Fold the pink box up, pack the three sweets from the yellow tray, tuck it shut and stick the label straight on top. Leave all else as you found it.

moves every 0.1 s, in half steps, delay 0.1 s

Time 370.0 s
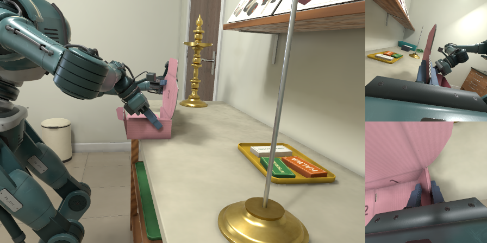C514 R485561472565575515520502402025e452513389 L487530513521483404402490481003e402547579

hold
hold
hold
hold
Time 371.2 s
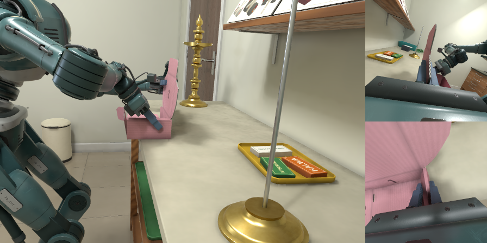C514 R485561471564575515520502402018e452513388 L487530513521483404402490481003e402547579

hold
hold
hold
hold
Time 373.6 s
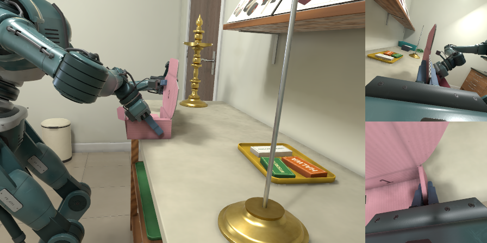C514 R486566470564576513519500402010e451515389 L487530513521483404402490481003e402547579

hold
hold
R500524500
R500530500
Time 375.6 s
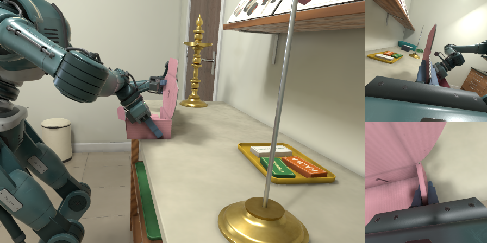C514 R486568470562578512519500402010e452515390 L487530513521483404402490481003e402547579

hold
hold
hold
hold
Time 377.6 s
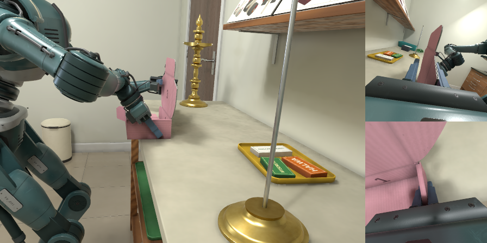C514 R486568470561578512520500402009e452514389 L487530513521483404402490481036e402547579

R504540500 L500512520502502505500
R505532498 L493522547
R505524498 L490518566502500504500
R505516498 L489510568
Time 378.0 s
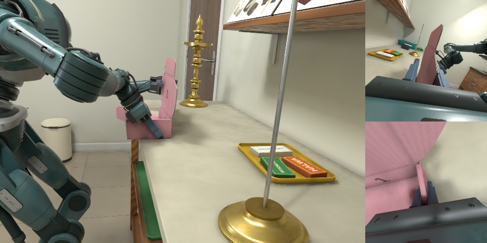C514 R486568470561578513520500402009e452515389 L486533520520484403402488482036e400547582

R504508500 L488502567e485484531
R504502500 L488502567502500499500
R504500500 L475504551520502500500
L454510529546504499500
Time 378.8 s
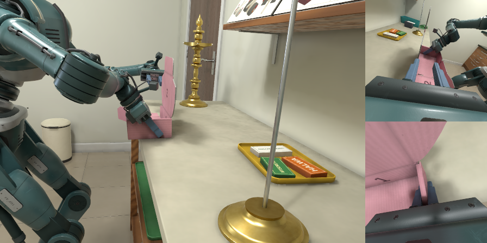C514 R486568470563577513519500402009e451515389 L471536539518531407402497480036e387529605

L444526497563502509500
L444530488565502513500
L443530486566500514500
L444528488563500513500
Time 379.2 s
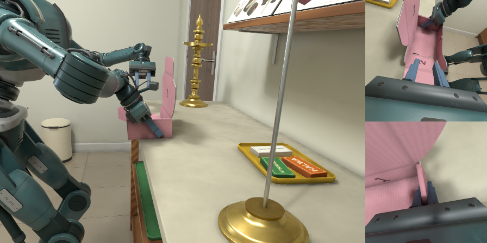C514 R486568470563577513519500402009e451515389 L458541537513572431402500481036e388519610

L445526490563500513500
L447522489563500513500
L464514492545500508500
L484506498520500504500
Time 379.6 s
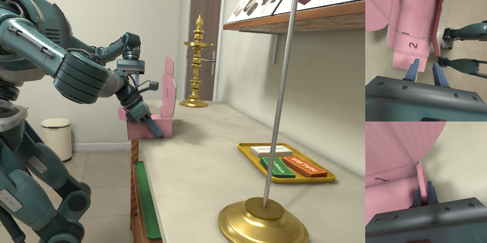C514 R486568470563577513519500402009e451515389 L447546534506595471402500481036e399517606

hold
hold
R500506500 L466510467497500508500
R500508500 L430518437496500515500
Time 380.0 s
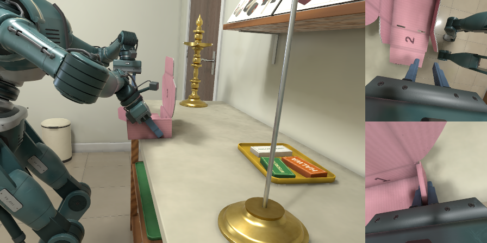C514 R486568470563577513519500402009e451515389 L445546534504597475402499481036e400517605

L417522427497500519500
L424530433497500517500
L454560451
L486586473501502497500
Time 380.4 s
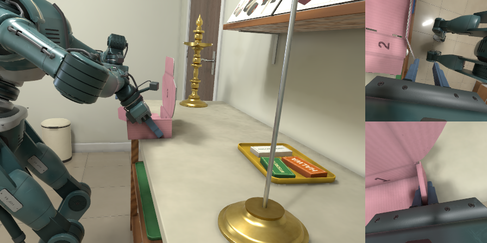C514 R486568470562577513519500402009e451515389 L428553519493596472403487481036e403525600

L515580500504502480500
L535556519505500467500
L546534530507500462500
L551522530509500461500
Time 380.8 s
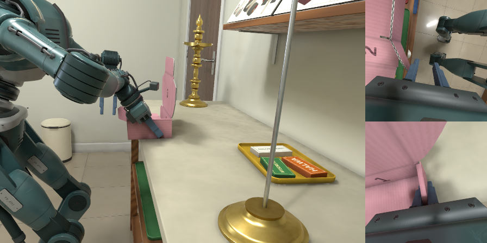C514 R486568470562577513519500402009e451515389 L432567520509596475402504481035e396528602

L554512522507500471500
L555504510502500486500
L550498495500500504500
L544490480497500519500
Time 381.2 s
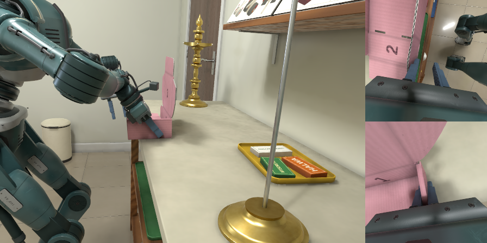C514 R486568470562577512519500402009e451515389 L443570524524595478404521482035e397528601

L533484466495500522500
L522482455494500520500
L515484450496500515500
L513488446498500510500
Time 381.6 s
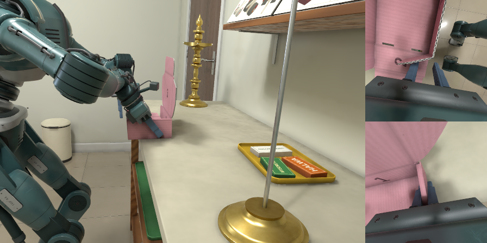C514 R486568470562577513520500402009e451515389 L450567516510596476402505481036e409529592

L510492445499500507500
L510494449498500505500
L506498469
L501500488
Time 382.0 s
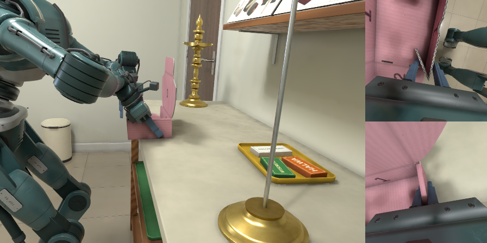C514 R486568470562577513520500402009e451515389 L452565505505597475402500481036e416531584

hold
hold
L501500502500500500497
hold
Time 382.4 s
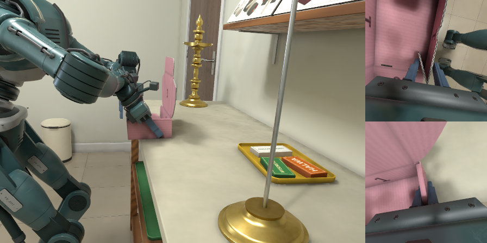C514 R486568470562577513520500402009e451515389 L452565505505597474402500481033e416531584

L498500501500500500497
hold
L500502500500500500497
hold
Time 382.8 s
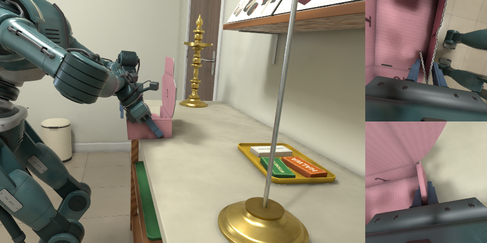C514 R486568470562577513520500402009e451515389 L452565505505597474402500481027e416531584

L500502500500500500497
hold
L500500500501500502497
hold
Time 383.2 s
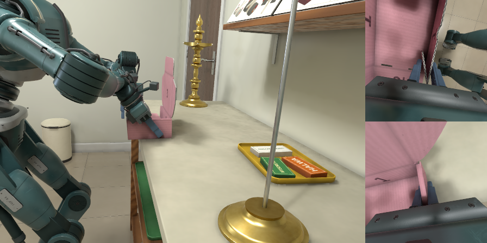C514 R486568470562577513520500402009e451515389 L452565505505597475402500481021e416531584

L500500500500500500496
hold
L500500500500500500496
L502500499500500500495
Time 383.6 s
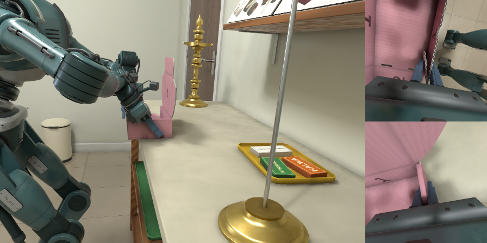C514 R486568470562577513520500402009e451515389 L452565505505597475402500481013e416531584

L502500499
hold
hold
L500500500500500500518
hold
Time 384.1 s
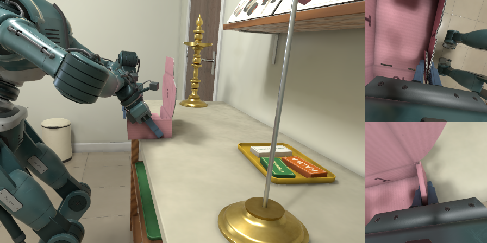C514 R486568470562577513519500402009e451515389 L452565505505597475402500481017e416531584

hold
hold
L500502504
L494500527
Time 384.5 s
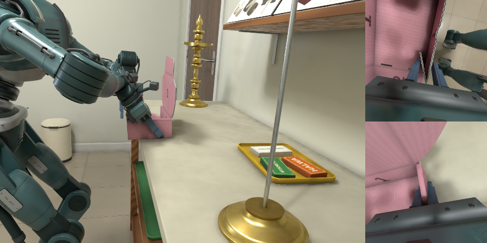C514 R486568470562577513520500402009e451515389 L452565505505597475402500481030e416531584

L487500554
L484500566
L484500562
L490500537
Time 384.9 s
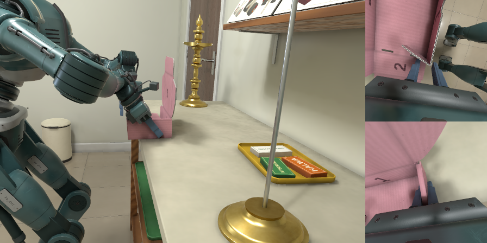C514 R486568470562577513520500402009e451515389 L449565518505597475402501481030e407528594

hold
hold
hold
hold
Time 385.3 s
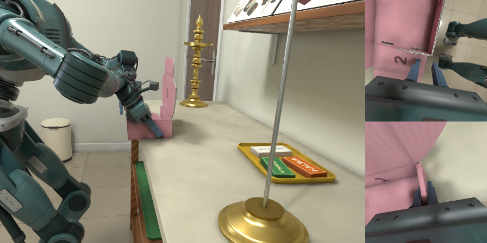C514 R486568470562577513520500402009e451515389 L448565519505597475402501481030e406528596

L501500502
L503498507500500500470
L515484539
L527470571497498503500
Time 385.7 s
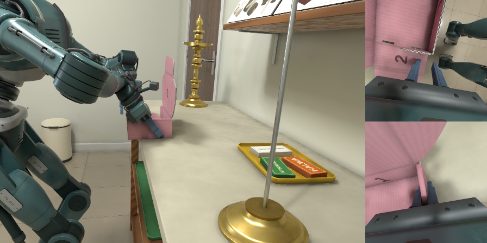C514 R486568470562577513520500402009e451515389 L450563523505597475402501481020e405526598

L540476565487480510500
L549490542475460518500
L554498528469450523500
L555498526469448523500
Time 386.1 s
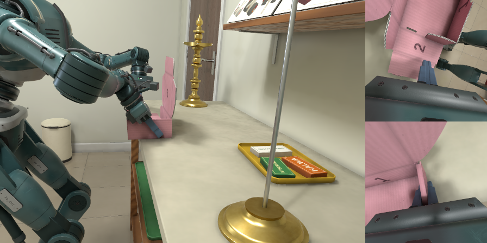C514 R486568470562577513520500402009e451515389 L460560533502592461410484459000e401524601

L554498524469448523500
L556498523467446524500e497506499
L559500524467446524500
L561500523469448523500
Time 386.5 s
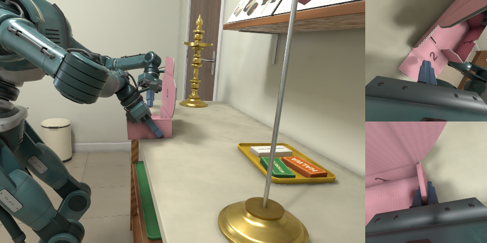C514 R486568470562577513520500402009e451515389 L472559539505580440437456435000e400526601

L565502517472456521500
L567504507479464516500
L557510475488478508500
L534514448
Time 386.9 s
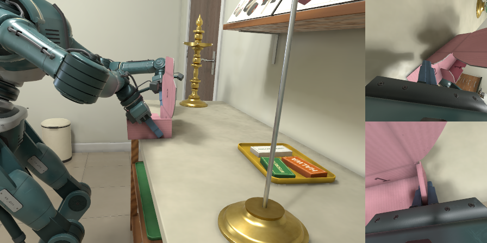C514 R486568470562577513520500402009e451515389 L485560539513571430462439431000e405529596

L499510454501492497500
R500510500 L469504479504482494500
R500510500499498498500 L457502491505472491500
R501512502 L459502486505466491500
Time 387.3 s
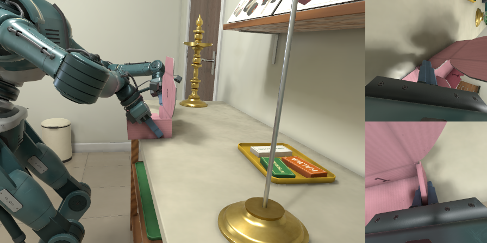C514 R486568470562577513521500402009e451515389 L481562533524571434469441425000e399531598

R502512499 L465504476507462490500
R502514499501500497500 L469504470507462490500
R502514499501498497500 L474502466507462490500
L478502461507462490500
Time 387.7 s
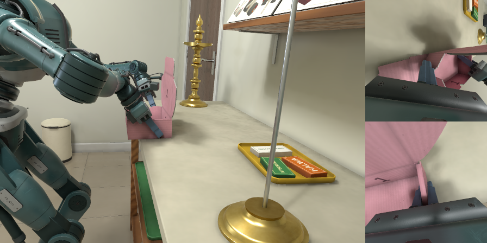C514 R486568470561578514522500402009e451515389 L474562527547571448487447416000e389533602

R502516499 L486502458507466492500
R501516497500498496500 L496502456506472495500
R502516499500496496500 L507500453504478498500
R502516499500494496500 L517500451500482500500
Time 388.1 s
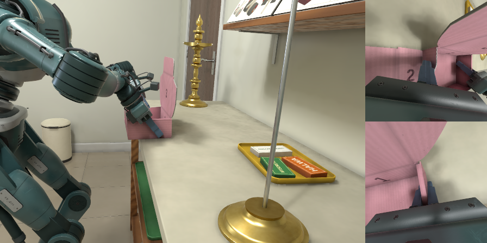C514 R486568471561578515524500403009e451515388 L472562517560571462504450413000e392541594

R501518497501492497500 L533500457500486500500
R503518497501490497500 L544502465500490500500
R503518497500488496500 L543500479500492500500
R503516497500488496500 L533500490
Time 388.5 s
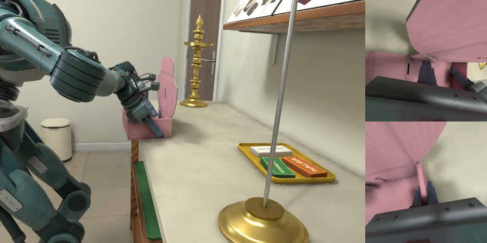C514 R486568471560578518528501404009e450514387 L479562509562571467511450414000e400546584

L523500498
hold
L511500504
hold
R500516500499488494500 L508498507501498497540
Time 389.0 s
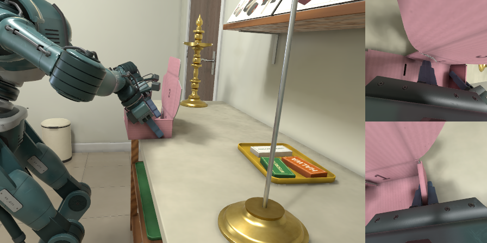C514 R486568470560578517527501404009e450514387 L481561508562571467512450414000e401546582

R500514500499494494500 L501482513501498497540
R499510498501502493500 L494464520500498500540
R501508497502510495500e501508506 L487456521500500500540
R500508496501516497500e506506513 L481456526498502501535
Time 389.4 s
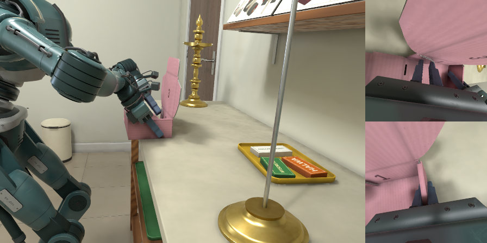C514 R486568470561577516525500403009e451514388 L480556511563571467512450414025e401543585

R501508497 L460468548490504511500
L439482573479504521500e430460579
L428492585476504524500
R501508502501502497500 L428502585477506526500
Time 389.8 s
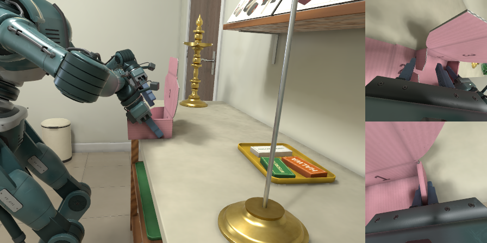C514 R486568470562577512520500402009e451514389 L470550523555573459515443420055e389536600

L432524583480504524500
L436544583483500521500
L441554583485498520500
L441554583487498519500
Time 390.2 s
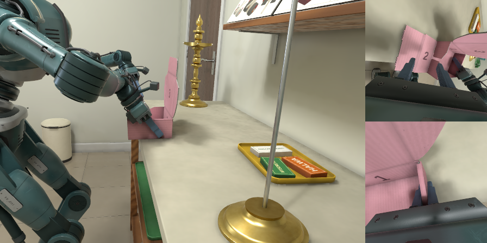C514 R486568470562577512520499402009e452514389 L456556542542574448524435428055e367522612

L440554582487498521500
L444550575487498519500
L467530548492498512500
hold
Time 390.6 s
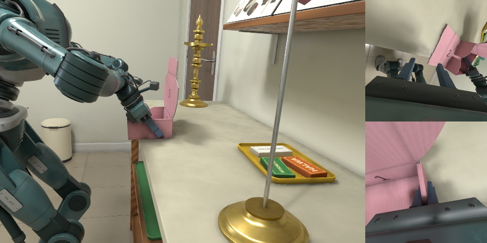C514 R486568470562577512520499402009e452514389 L444567559533574442535433434055e357508616

L500502500
hold
L501508497
L497540488
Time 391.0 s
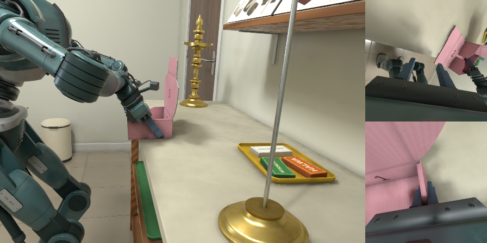C514 R486568470562577512520499402009e452514389 L443568559532575442535433434055e357509616

L495570478498498501500
L501564467
L509536461
L509496472
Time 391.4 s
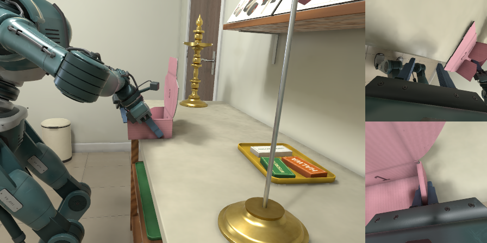C514 R486568470562577512520499402009e452514389 L443580553533574441536433435055e358520612

L504464485
L504444489502504499500
L509438485500508500500
L516438482503512503500
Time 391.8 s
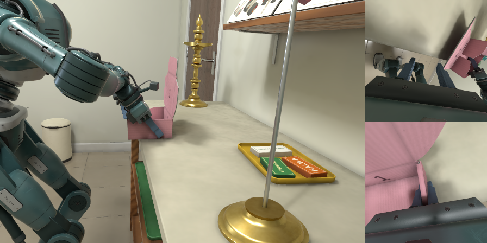C514 R486568469562577512519499402009e452514389 L445570550531574441534433434055e360517613

L525444482506516504500
L541458488506518504500
L556472497506516504500
L560476497508514503500
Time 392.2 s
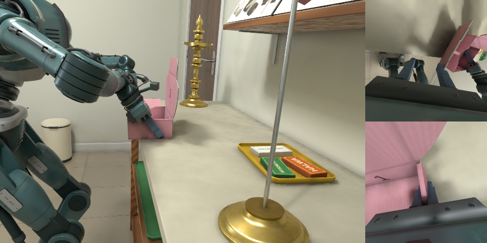C514 R486568469562578511518500402009e452514389 L452561547522578441527437427055e372524610

L556474493510514502500
L538468481510512502500
L518462468512510503500
L506462460518510505500
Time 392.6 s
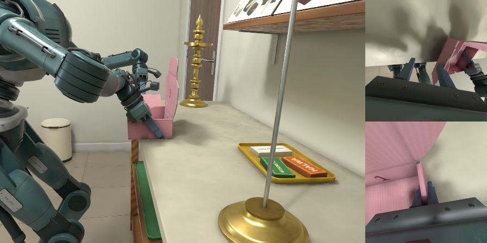C514 R486568469562578511519500402009e452514389 L460554543515583446521444420055e387527606

L504464455520510506500
L507470451522508505500
L508474448527504506500
L511478447532502508500
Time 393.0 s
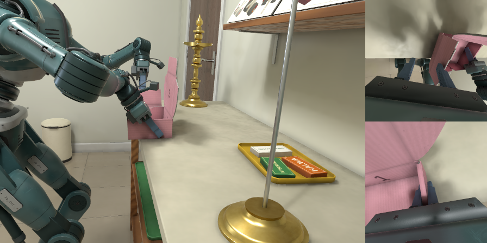C514 R486568470562577512520499402009e452514389 L461547533508592461518460410055e404525599

L513482450534502507500e588468452
L509490472521500504500e555470471
L503498492507500501500
hold
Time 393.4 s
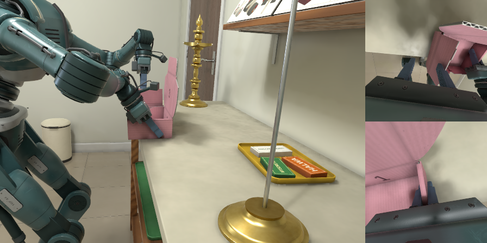C514 R486568470562577512519500402009e452514389 L463544526505597477519476405055e416520593

hold
L502500499500500500500
hold
L508502488506500499500e516486493
L519502469518500496500e542464477
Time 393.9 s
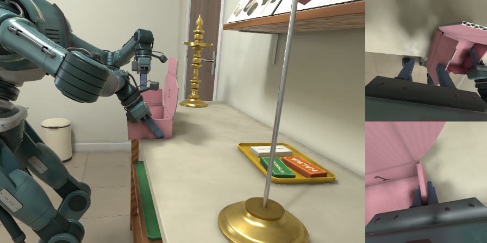C514 R486568470562577512519499402009e452514389 L463544525505597478519478404055e417519592

L527508457529500487500e556450464
L527520457536498477500e553462457
L527534466532496468500
L530546478522496462500
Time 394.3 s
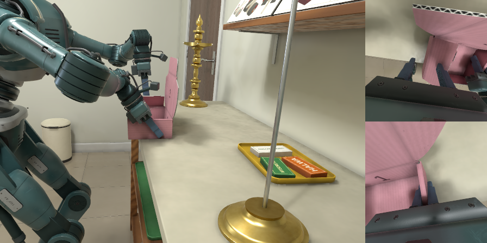C514 R486568469562578511518500402009e452515389 L468548516520598501518498402055e428512583

L532552492514498459500
R499506503 L530554504511498456500
L529552516508498455500
L527550525507500457500
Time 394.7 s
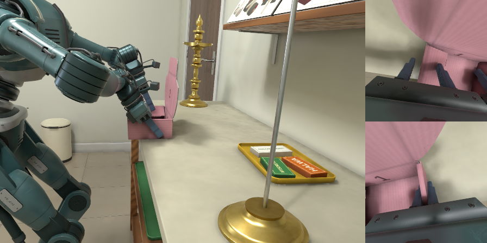C514 R486568469562578511518500402009e452515389 L475559516550586509519500402055e425518583

L519538527508500470500
L510520517505500487500
L503506507
hold
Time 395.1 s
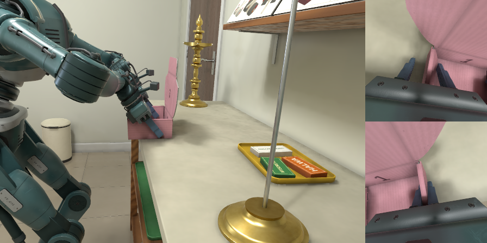C514 R486568470562577512519500402009e452515389 L477564519562578511518500402056e422521586

hold
L504504498502500499460
L506506493501500497460
L505508491501500497460
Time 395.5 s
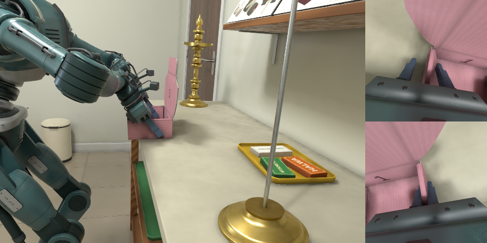C514 R486568470562577512519500402009e452515389 L477564518563577511518500402042e422521585

L505510496502498499460
L503510503502498499467
L502512510
L503514512
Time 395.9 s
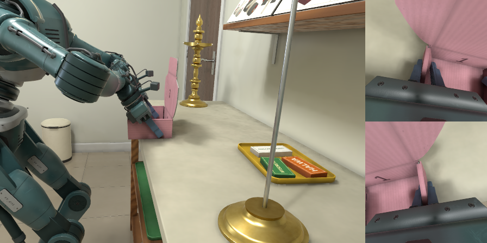C514 R486568470561578511518500402009e452514389 L478564518564576511518498402010e422522585

L502516504
hold
hold
L501518502502498504508
L501522502
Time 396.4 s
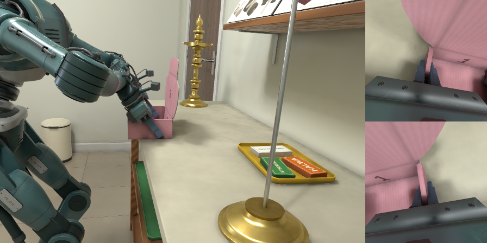C514 R486568470561579511518500402009e452514389 L478564518564576511518499402009e422522585

L501528502
L501532502503498501508
L500534500
L500530500
